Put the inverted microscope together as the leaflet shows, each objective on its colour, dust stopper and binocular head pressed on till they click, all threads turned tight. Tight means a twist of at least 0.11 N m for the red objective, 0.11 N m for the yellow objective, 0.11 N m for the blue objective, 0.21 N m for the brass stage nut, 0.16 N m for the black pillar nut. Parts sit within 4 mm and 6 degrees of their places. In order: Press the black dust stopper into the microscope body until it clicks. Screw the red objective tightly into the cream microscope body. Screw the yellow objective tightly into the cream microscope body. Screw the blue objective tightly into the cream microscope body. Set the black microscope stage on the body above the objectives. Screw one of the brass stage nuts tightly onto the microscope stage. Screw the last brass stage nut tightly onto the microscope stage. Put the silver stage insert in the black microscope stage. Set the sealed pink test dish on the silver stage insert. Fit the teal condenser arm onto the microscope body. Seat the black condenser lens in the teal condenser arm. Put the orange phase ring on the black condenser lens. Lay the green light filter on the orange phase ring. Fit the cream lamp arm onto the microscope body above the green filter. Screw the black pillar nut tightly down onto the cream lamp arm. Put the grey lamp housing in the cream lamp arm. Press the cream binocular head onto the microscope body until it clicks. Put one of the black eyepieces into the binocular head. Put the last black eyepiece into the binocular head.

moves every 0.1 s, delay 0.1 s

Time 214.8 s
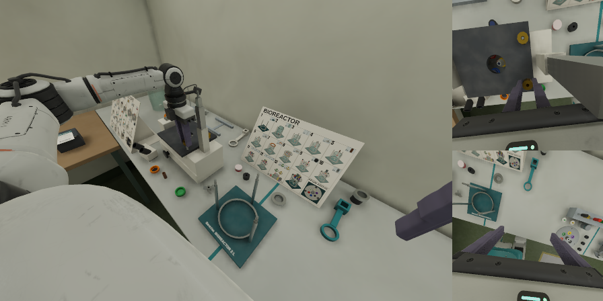C542 R570551256500600500581500441128e610497194 L456601371500600500572500431027e401533320 E536542

L500505500
L500505500
L500506501
L500505501
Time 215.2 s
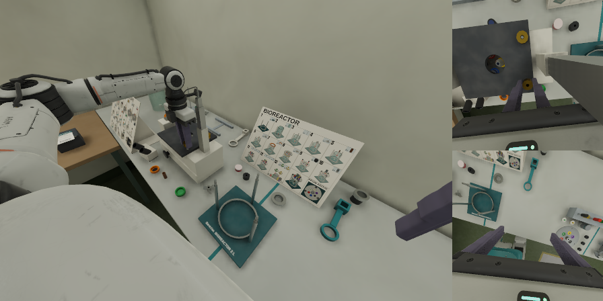C542 R570551256500600500581500441128e610497194 L456603371500600499572500431027e401533321 E536542

L500505501
L500505501
L500505501
L500504501
